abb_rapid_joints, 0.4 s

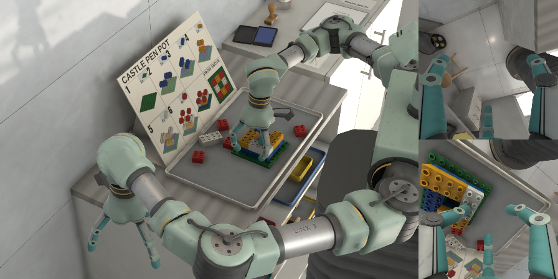R joints 70 53 -81 117 -134 99 135, 433 -235 873, 3 10 -99, 23 97 11, 71, tips 0 -45 146, 37 22 146, -37 21 146. L joints 99 47 -87 82 -129 124 -98, 550 330 1059, 0 0 -100, 0 -100 0, 142, tips 0 82 147, 71 -41 147, -71 -41 147. Torso joints 378. Base. Camera 88 1199 2171, 24 -72 -65, -95 -31 0
T_ROB_R: MoveAbsJ [69.7,53.3,-81.2,116.5,-133.5,99.2,135.4], vmax, fine, tool0;
T_ROB_R: g_MoveTo 71.1;
T_ROB_R: Set_thumb [0.0,-44.5,145.8];
T_ROB_R: Set_index [37.2,21.8,146.4];
T_ROB_R: Set_middle [-37.3,21.4,146.2];
T_ROB_L: MoveAbsJ [98.9,47.1,-87.3,82.0,-128.6,124.2,-97.9], vmax, fine, tool0;
T_ROB_L: g_MoveTo 142.1;
T_ROB_L: Set_thumb [0.0,82.0,146.6];
T_ROB_L: Set_index [71.1,-41.1,146.5];
T_ROB_L: Set_middle [-71.1,-41.0,146.5];
Set_torso [378.4];
Set_base [0.0,0.0,0.0];

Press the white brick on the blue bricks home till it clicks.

T_ROB_R: MoveAbsJ [66.9,53.1,-81.2,114.5,-133.5,95.9,134.8], vmax, fine, tool0;
T_ROB_R: g_MoveTo 71.3;
T_ROB_R: Set_thumb [0.0,-43.7,146.9];
T_ROB_R: Set_index [37.7,21.9,146.5];
T_ROB_R: Set_middle [-37.7,21.5,146.2];
T_ROB_L: MoveAbsJ [98.9,46.4,-87.5,80.7,-128.6,124.2,-98.4], vmax, fine, tool0;
Set_torso [377.6];
Set_base [0.1,0.2,0.0];
